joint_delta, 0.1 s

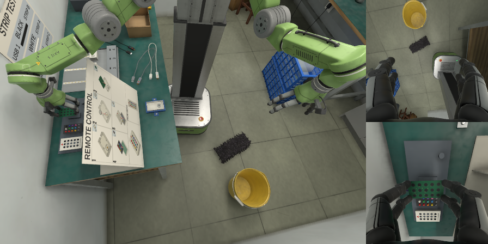R joints 53 25 28 30 149 100 -4, 398 -620 855, 0 -1 -100, -18 98 -1, 61, tips 18 -40 147, 18 38 146, -18 38 147, -18 -41 147. L joints 23 -25 79 60 61 -149 128, 432 342 1016, 0 0 -100, 0 -100 0, 126, tips 18 74 147, 18 -74 147, -18 -74 147, -18 74 147. Torso joints 819. Base. Camera 755 -135 1584, -40 7 -92, 0 100 8

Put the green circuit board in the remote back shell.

R500501499499500500500485t500502500i500494499m500493499r500509499 B500500500
